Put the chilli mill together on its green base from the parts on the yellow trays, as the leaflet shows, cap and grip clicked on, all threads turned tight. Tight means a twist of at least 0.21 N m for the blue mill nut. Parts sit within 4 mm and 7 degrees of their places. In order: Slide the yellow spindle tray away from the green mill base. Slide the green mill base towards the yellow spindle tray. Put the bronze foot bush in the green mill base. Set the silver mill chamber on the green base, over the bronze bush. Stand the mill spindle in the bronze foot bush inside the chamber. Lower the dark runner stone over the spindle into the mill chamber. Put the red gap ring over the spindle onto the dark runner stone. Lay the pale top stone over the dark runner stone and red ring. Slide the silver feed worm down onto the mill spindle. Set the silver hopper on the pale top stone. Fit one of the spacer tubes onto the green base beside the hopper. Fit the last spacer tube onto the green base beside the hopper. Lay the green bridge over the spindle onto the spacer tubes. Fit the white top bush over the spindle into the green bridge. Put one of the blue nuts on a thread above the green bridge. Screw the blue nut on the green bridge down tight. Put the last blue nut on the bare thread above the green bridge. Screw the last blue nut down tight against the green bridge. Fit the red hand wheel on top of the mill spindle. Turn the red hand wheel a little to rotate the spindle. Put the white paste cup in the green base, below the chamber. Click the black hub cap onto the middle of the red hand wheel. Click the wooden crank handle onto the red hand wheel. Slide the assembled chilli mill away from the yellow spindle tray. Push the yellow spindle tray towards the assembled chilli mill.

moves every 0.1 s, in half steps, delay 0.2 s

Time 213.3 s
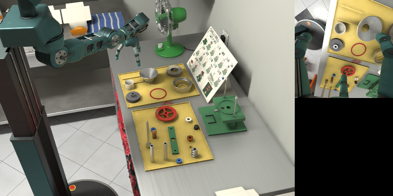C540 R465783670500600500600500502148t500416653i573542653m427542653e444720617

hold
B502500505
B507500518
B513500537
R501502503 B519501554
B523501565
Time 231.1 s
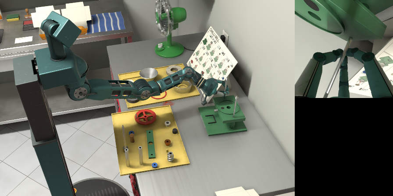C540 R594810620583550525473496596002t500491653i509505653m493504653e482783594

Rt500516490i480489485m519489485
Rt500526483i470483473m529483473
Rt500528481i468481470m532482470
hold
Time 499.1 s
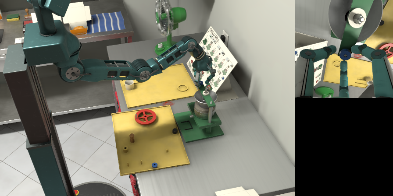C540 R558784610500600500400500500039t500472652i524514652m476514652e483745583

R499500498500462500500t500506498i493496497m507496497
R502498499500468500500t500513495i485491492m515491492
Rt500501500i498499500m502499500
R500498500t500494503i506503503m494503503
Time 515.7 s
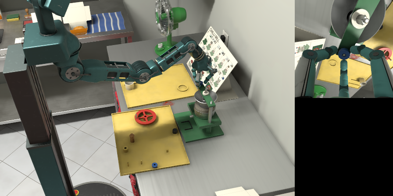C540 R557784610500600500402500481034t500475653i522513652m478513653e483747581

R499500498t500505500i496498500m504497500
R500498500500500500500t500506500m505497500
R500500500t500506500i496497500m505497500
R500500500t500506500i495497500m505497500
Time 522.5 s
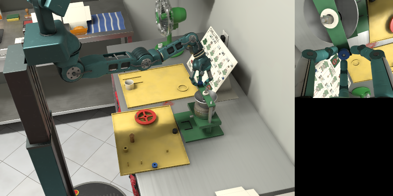C540 R557784610500600500418500557036t500474652i523513652m477513652e484732589

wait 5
R501500502
hold
hold
hold
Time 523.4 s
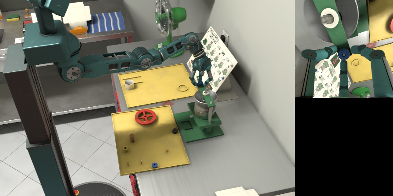C540 R557784610500600500418500557036t500474652i523513653m477513653e484732589

E494500
E473500
E441500
E406500
E378500
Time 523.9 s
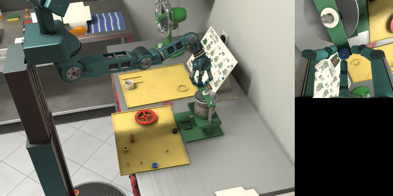C540 R557784610500600500418500557036t500474652i523513653m477513653e484732589

E361500
E359500
E372500
E400500
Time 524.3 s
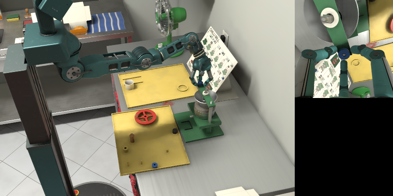C540 R557784610500600500418500557036t500474652i523513653m477513653e484732589

E436500
hold
hold
hold
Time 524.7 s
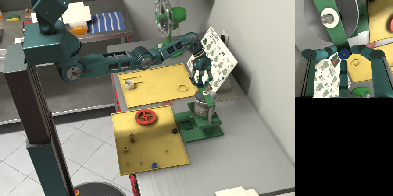C540 R557784610500600500418500557036t500474652i523513653m477513653e484732589

hold
hold
hold
R500478498
R498456496t500497500i502501500m498501500
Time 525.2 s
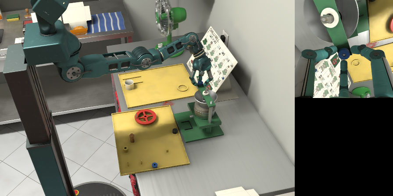C540 R557784610500600500418500557036t500474652i523513653m477513653e484732589

R486454480500502500500
R472470462500506500500i502501500
R462484448500508502500
R452502434500510502500
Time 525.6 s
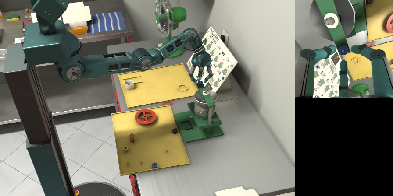C540 R555777606501600500419500558041t500471652i525514653m475514653e484738587

R440520420500510502500
R432532414500512502500
R432534416500514500500
R430536416500514496500
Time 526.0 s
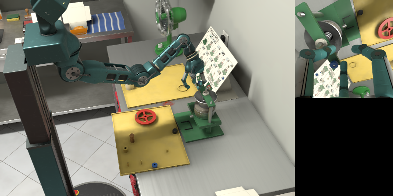C540 R544779591501600501423500564041t500471652i525514653m475514653e478757580

R428536418500514492500
R428538420502516490500
R428540422502516488500
R426542422502516490500
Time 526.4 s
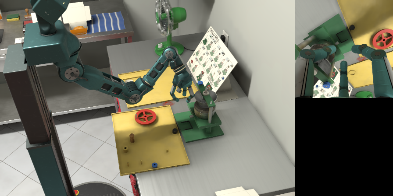C540 R529786575507600502430503572041t500471652i525514653m475514653e468774570

R426544422500518490500
R428546424500520494500
R432550426500520500500
R436552428500520506500
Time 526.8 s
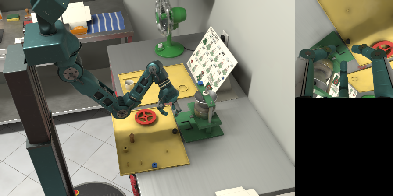C540 R515795559515599502440508580041t500471652i525514653m475514653e452788561

R440556428498522510500
R444560426498524514500
R452564424500526516500
R464566422502528514500
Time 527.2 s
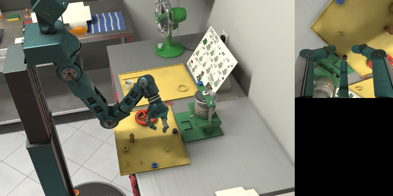C540 R502806544509600500453504588041t500471652i525514653m475514653e440794553

R474568420502528512500
R486568418500528508500
R498566422500526504500
R504556442498520502500
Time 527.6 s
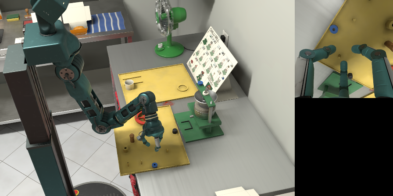C540 R496820527501600501471499596041t500471652i525514653m475514653e434796548

R504544464498512500500
R504524484
R502510496
hold
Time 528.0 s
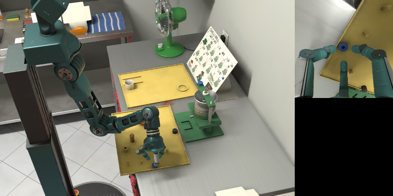C540 R497830518500600501481499598041t500471652i525514653m475514653e433796546

hold
R498516500
R498532500
R498540500
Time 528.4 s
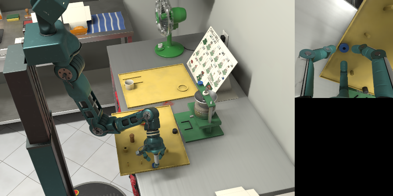C540 R497831518500600500481500598041t500471652i525514653m475514653e432797546

R500534500
R500522500
hold
hold
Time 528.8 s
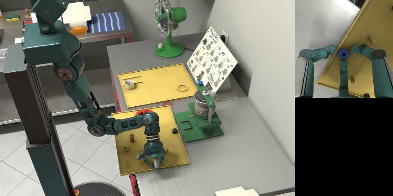C540 R496838518500600500481500598041t500471652i525514653m475514653e430797546

Rt500503500i497498500m503498500
Rt500505500i495497500m505497500
Rt500505500m505497500
Rt500505500i495497500m505497500
Rt500505500i495497500m505497500
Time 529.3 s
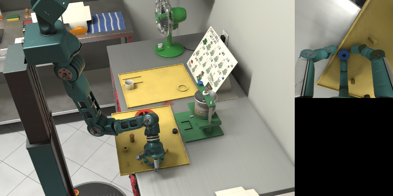C540 R496838518500600500481500598034t500474652i522513653m478513653e430797546

Rt500500499i495497500m505497500
Rt500499500i495497500m506497500
Rt500503499i498499499m503498499
Rt500508498i493496496m507496496
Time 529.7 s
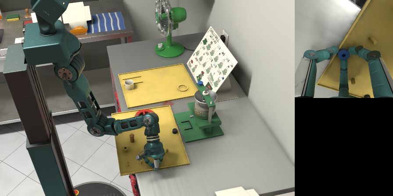C540 R496838518500600500481500598026t500476653i517510653m483510653e430797546

Rt500512496i489493493m512493493
Rt500512495i485491491m515492491
Ri485492492m514492492
hold
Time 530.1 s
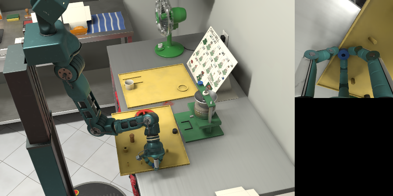C540 R496838518500600500481500598022t500479652i516509652m484509653e430797546

Ri486493493
Rm514493493
hold
hold
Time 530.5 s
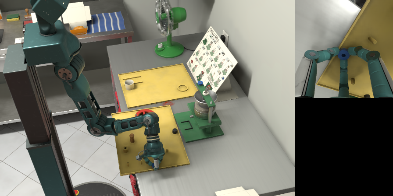C540 R496838518500600500481500598021t500480652i516509652m485509652e430797546

R500478502i486493493m514493493
R506452504500498500500i486493493m514494493
R528434508500488500500i486493493m514494493
R550430516500478500500i486493493m514494493
R568432524500470500500i486494493m514494493
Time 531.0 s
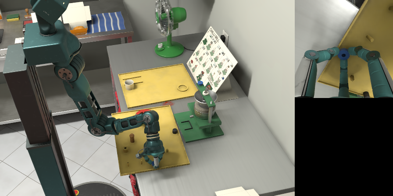C540 R497831519500600500480500598021t500480652i516509652m485509652e434796546

R578436530500466500500i486494493m514494493
R582438536500462500500i486494493m514495493
R580438540500462500500i485494493m514495493
R578440546502462500500i485494493m515495493
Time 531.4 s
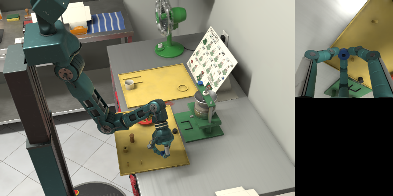C540 R511818524500600500459500591021t500480652i517510652m485509652e448791546

R578440548502464500500i485494493m515495493
R576440552500464498500i485494493m515495493
R576438556500464498500i485494493m515496493
R574440560500464498500i485494493m515496493
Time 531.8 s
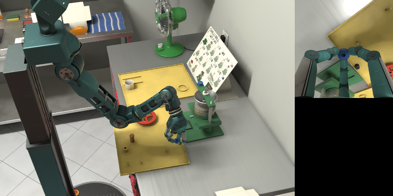C540 R528805534499600500436499577021t500480652i516510652m485509652e462782549

R572440564500464498500i485494493m515496493
R568440568502464500500i485495493m515496493
R566440568502464500500i485495493m515496493
R564442572500466498500i485495493m515496493
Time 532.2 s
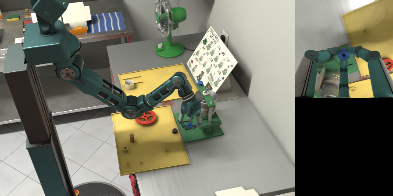C540 R543793546500600500418500558021t500480652i516510652m485509652e475770554

R562444574500466498500i484495493m515496493
R558442578502466498500i484495493m515496493
R554446578502466498500i485495493m515496493
R548462572500470498500i484495492m515497493
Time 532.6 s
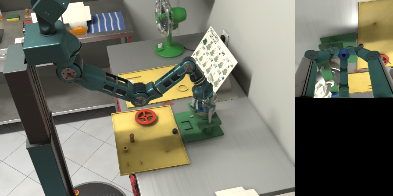C540 R556781561499600500407500536021t500480652i517510652m485509652e484755561

R538482560500474498500i484495492m515497493
R522512536i484495492m516497493
R510532514502494498500i485495493m516497493
R502530502t500509496i485495493m516497493
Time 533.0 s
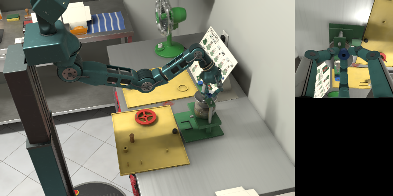C540 R565775575500600500401500516021t500480652i516509652m485509652e489745566

Ri485495493m516497493
Ri485495493m516497493
Ri484495493m516497493
R500502498i484496493m516497493
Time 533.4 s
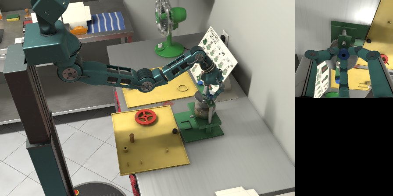C540 R565779576500600501401500515021t500480652i516510652m485509652e488747566

R504504488i484496493m516497493
R508506476i484496493m516497493
R508510478i484496493m516498493
R504514488i484496493m516498493
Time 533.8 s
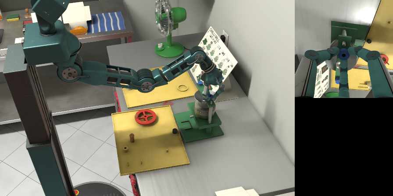C540 R566780575500600500401500515021t500480652i517510652m485509652e488747564

R500518498t500508497i484496493m516498493
R500516500i484496493m516498493
R500510502i484496493m516498493
Ri483496493m516498493
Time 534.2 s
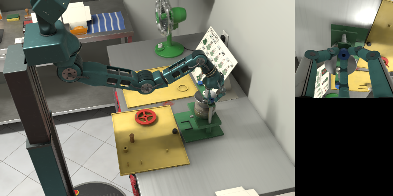C540 R567783572500600501401500515022t500480652i516510652m485509652e488748563

Ri484496493m516498493
R500500500502500500500i483496493m516497493
Ri483496492m516497493
Ri483496493m516497493
